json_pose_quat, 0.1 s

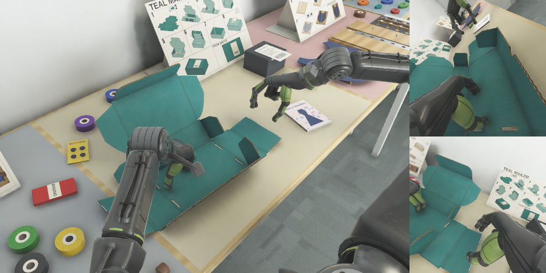R 493 -186 93, 10 36 -93, 98 11 15, 57, tips 15 11 125, 23 82 125, 6 83 125, -10 40 66, -22 39 60. L 517 109 17, 13 3 -99, -32 95 -1, 58, tips 13 -9 124, 22 -82 124, 6 -82 125, -9 -41 64, -21 -40 59. Base. Camera 26 482 669, 56 -52 -65, -67 -74 2
{"right": {"position": [0.493, -0.186, 0.093], "rotation": [0.083, -0.645, -0.740, -0.173], "gripper": 0.057, "thumb": [0.015, 0.011, 0.125], "index": [0.023, 0.082, 0.125], "middle": [0.006, 0.083, 0.125], "ring": [-0.010, 0.040, 0.066], "little": [-0.022, 0.039, 0.060]}, "left": {"position": [0.517, 0.109, 0.017], "rotation": [0.066, -0.160, 0.985, 0.006], "gripper": 0.058, "thumb": [0.013, -0.009, 0.124], "index": [0.022, -0.082, 0.124], "middle": [0.006, -0.082, 0.125], "ring": [-0.009, -0.041, 0.064], "little": [-0.021, -0.040, 0.059]}, "base": [0.000, 0.000, 0.000]}

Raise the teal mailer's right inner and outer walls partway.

{"right": {"position": [0.491, -0.218, 0.074], "rotation": [0.090, -0.717, -0.649, -0.235], "index": [0.024, 0.082, 0.125], "ring": [-0.010, 0.040, 0.067]}, "left": {"position": [0.514, 0.112, -0.003], "rotation": [0.057, -0.156, 0.986, 0.011], "gripper": 0.055, "thumb": [0.015, -0.012, 0.124], "index": [0.024, -0.082, 0.125], "ring": [-0.010, -0.041, 0.063]}}
